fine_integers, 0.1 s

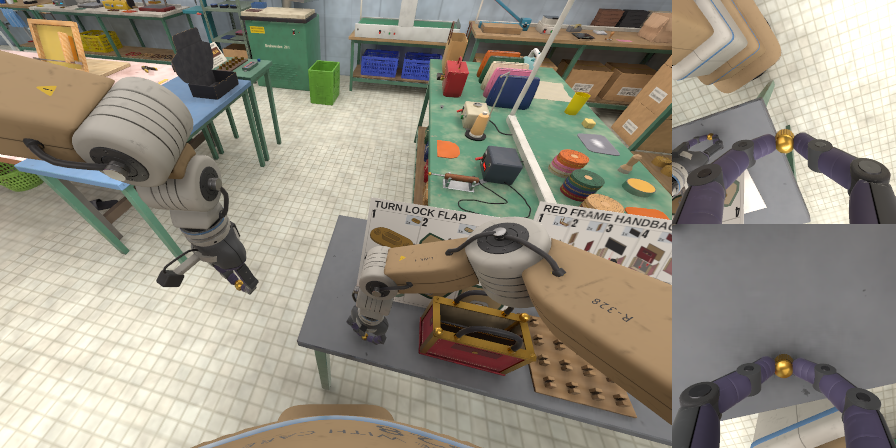R 332 -78 19, 0 0 -100, -52 -85 0, 12, tips 0 -15 145, 0 14 146. L 330 179 305, 0 0 -100, 52 86 0, 12, tips 0 15 145, 0 -13 146. Base. Head 0 48. Camera 95 1 730, 67 0 -74, 0 -100 0
33166,-7812,1935,-30216,8511,-69,1193,0,-1472,14543,0,1382,14597,33033,17947,30476,-8406,-30265,22,1194,0,1523,14500,0,-1331,14560,0,0,0,-9,8366

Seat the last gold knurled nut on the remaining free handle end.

33184,-7834,4394,-30226,8511,-63,1,0,-278,14046,0,-393,13804,33035,17936,30492,-8408,-30268,13,0,0,487,14092,0,300,13844,-6,10,1,-2,8366
